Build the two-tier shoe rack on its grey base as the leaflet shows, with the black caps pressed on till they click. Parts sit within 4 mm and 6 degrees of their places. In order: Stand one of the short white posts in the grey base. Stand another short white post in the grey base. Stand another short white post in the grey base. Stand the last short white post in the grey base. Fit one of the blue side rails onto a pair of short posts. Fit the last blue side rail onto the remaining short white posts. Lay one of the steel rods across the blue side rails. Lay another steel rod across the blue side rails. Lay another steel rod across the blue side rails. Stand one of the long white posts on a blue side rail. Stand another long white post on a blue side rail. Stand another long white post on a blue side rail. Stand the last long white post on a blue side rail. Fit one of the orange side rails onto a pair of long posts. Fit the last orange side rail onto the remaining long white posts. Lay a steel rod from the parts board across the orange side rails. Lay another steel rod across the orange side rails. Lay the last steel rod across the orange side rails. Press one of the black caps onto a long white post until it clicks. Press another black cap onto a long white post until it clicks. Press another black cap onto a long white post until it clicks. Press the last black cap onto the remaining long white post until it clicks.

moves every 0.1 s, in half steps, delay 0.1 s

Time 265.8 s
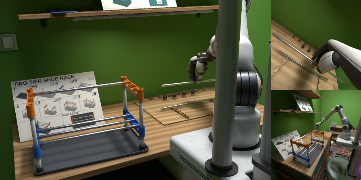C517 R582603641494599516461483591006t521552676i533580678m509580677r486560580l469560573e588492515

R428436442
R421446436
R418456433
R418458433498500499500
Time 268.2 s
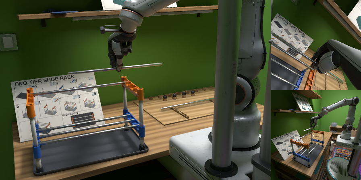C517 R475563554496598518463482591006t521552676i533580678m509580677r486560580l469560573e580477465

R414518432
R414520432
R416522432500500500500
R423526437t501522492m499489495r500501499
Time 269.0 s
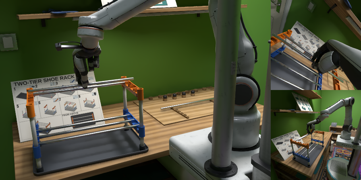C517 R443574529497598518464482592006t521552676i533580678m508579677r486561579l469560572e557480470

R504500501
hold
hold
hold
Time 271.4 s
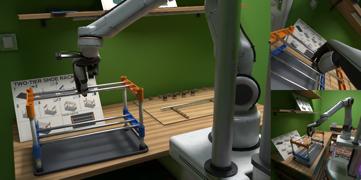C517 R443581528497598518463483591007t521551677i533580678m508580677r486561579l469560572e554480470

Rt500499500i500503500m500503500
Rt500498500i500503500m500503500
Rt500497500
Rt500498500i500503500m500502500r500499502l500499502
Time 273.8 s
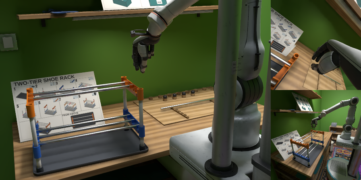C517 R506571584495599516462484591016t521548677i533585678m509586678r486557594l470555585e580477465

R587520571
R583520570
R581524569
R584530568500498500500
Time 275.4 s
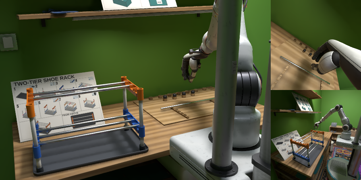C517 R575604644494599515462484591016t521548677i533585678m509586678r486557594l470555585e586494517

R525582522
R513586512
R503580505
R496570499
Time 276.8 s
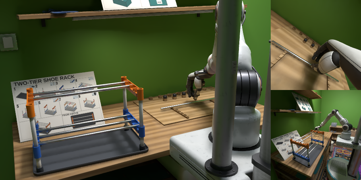C517 R582632650494599515461484591016t521548677i533585678m509586678r486557594l470555585e591509533

hold
R499502498
hold
hold
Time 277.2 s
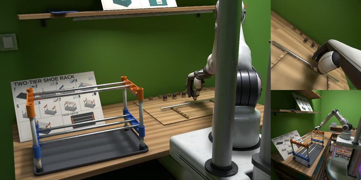C517 R581632650494599515461484591016t521548677i533585678m509586678r486557594l470555585e591509533

R498516499
R498536501
R498546501
R500542500t500501500i500498500m500498500
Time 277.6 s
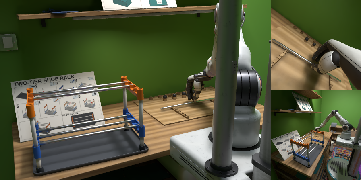C517 R581637650494599514461484591016t521548677i533585678m509586678r486557594l470555585e591511535

R501528498t500505500i500495500m500494500
R501514498i500494500
Ri500494500m500494500
R499506498t500503499i500498499m500498499
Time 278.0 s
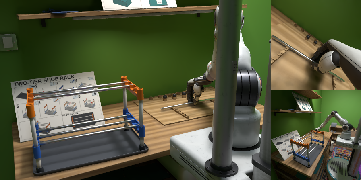C517 R581641650493599515461484591010t522550677i534581679m509581678r486557594l470555585e591515537

Rt501512496i499495498m499495497r500501498l500500498
Rt502522492i498491496m499491495r500500496l501500496
Rt503525491i498489496m499489495r500500496
Rr500500496l501501496
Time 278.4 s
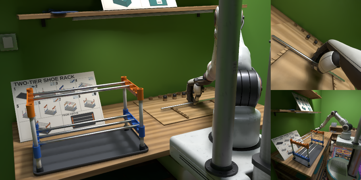C517 R581641650494599515461484591006t521552676i534580678m509580678r486557591l470556582e591515537

R498488499i498488496m499489495r500500496l501501496
R498468499r500501496
R499454498r500501496l500501497
R501456496t502524491r499501496l500501497
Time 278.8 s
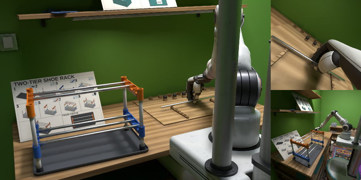C517 R581637651494599515461484591006t522552676i534579678m509579678r486557586l470557578e591513536

R501472498
Rr499501497l500501497
hold
hold
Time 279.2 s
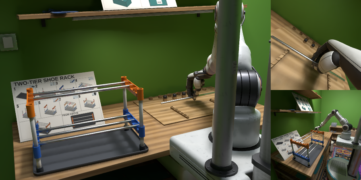C517 R581632650494599515461484591006t521552676i534579678m509580678r486558582l469558574e591510533

R499470498t503524491r500502498l500501499
R499438496
R499408496
R498398493498500499500
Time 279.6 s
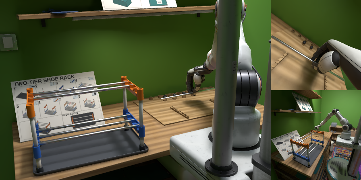C517 R581623650494599515461483591006t521552676i534579678m509580678r486560580l469559573e590506531

R491390489
R480394477
R464406460
R447418446
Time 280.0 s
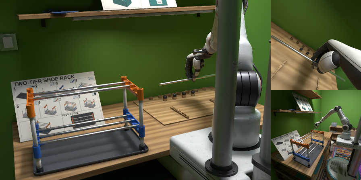C517 R578600647494599515461483591006t521552676i534579678m509580678r486560580l469559573e588496521

R436436434
R430450428498500499500
R429458424
R427460423498500501500
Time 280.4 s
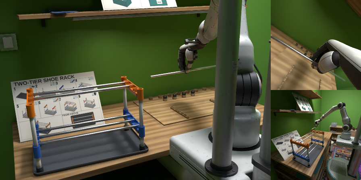C517 R565587633494599516462483591006t521552676i534579678m509580678r486560580l469559573e582486504

R425462423
R425462423498500501500
R427464423i497488495r500501499
R427466423
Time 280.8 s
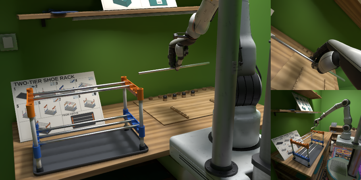C517 R549578617494599516463483591006t521552676i534579678m509580678r486560580l469559573e578479487

R425468423498502499500
R425468423
R426470421
R425472423498500501500
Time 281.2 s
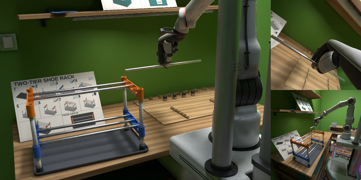C517 R533570601494599516464483592006t521552676i534579678m509580678r486561579l469559573e578477470

R424474422
R424476422
R422480420498500501500
R422482420
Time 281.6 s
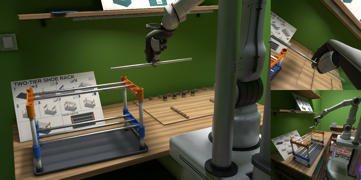C517 R519565586494599516464483592006t521552676i534579678m509580678r486561579l469559573e583477458

R422488420498500501500
R420490419
R420494419499500502500
R420500419
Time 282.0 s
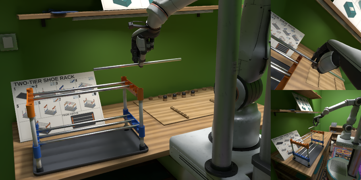C517 R500561567494598517465482592006t521552676i534579678m509580678r486561579l469559573e589478454

R420506419498500501500
R420510419
R422514420
R420518419496500501500
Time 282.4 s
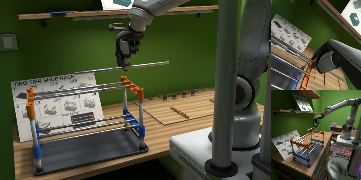C517 R483562549493598517466482592006t521552676i534579678m508580678r486561579l469559573e590478458

R422518421
R422520420498500501500
R424518420
R424520420
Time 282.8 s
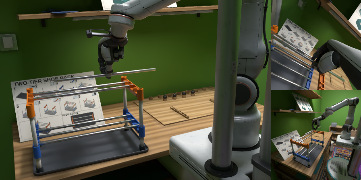C517 R468564534493598517466482592006t521552676i534579678m509580678r486561579l469559573e583477464

R425522423
R430526428498500501500
R451536447
R473542471
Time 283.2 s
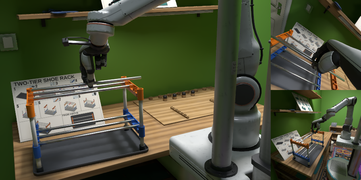C517 R451569515493598517467481593006t521552676i534579678m509580678r486561579l469559573e570477466

R491528489
R499510498
hold
hold
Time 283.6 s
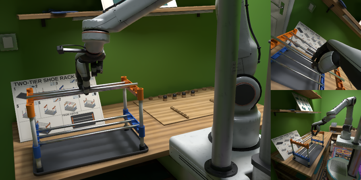C517 R448574513493598517467482593006t521552676i534579678m508580678r486561579l469559573e564478466

hold
hold
R506502502
R507502504
hold
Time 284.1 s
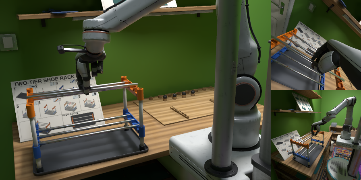C517 R448574513493598516467482593006t521552676i534579678m509580678r486561579l469559573e565478466

hold
hold
R500508500501500498500
R500516500
R500524500501500498500
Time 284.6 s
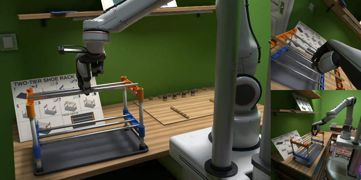C517 R449575513493598516466482593006t521552676i534579678m509580678r486561579l469559573e564478467

R502528501i497487495m500490496
R502526501
R504518501
R504508499
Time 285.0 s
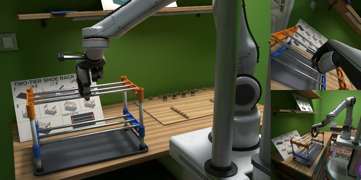C517 R448581513494598517466483592006t521552676i534579678m509580678r486561579l469559573e561478467

hold
R502502501
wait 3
Rt501512497i498493498m499495498
Rt500499500i500499500m500499500
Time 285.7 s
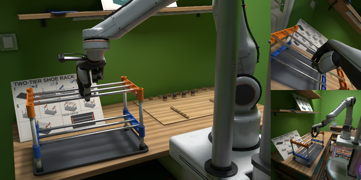C517 R449581513494598516466482592006t521552676i534579678m509580678r486561579l469559573e561479467

Ri500501500m500501500
Rt500499500i500502500m500502500
Rt500499500i500503500m500503500
Rt500498500i500503500m500503500
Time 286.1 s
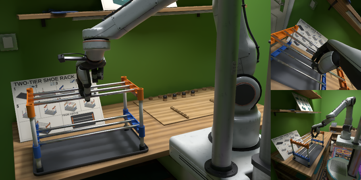C517 R449581513494598516466483592010t521550676i534581678m509581678r486561579l469559573e561478467

Rt500497500i500503500m500503500
Ri500503500m500504500r500499502l501498503
Rt500499500m500502500r500499505l501497504
Rr500496507l501497508
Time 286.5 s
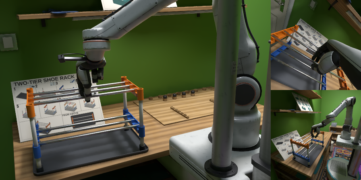C517 R449581513494598516466483592016t521547677i533584678m509585678r486560580l469559573e561479467

R504484501i500501500r500498509l500499505
R506456506r500500506l500499503
R516434522498502499500t500495500i500505500m500505500r500500506l501500502
R530430547t500490500i500510500m500510500r500500503l501500502
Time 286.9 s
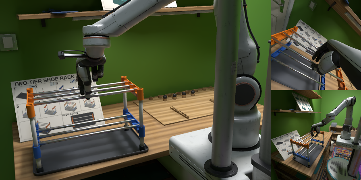C517 R449577514494598517466482592018t521547677i534586678m509586678r486557590l469556580e564478467

R543444572498502499500r500500503l501500502
R553470587498502499500i500505500l500500503
R559490595498504499500r500500501
R558498597498504499500
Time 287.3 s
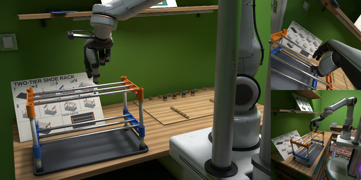C517 R457565528495599515467484593037t521537676i534595678m509596678r486558593l470556583e573477467

R558502597498504499500
R560506598
R560508598500504500500
R559508595500504500500
